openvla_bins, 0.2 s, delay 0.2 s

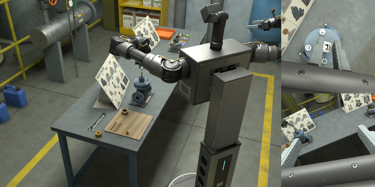R 753 -466 2012, -79 -5 61, 57 -42 71, 110. L 9 -197 2174, -6 43 90, 99 -8 11, 18. Base. Camera 2118, 0 -83 -55

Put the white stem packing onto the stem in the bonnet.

128 128 128 128 128 128 255 128 135 132 128 128 128 1 128 128 128
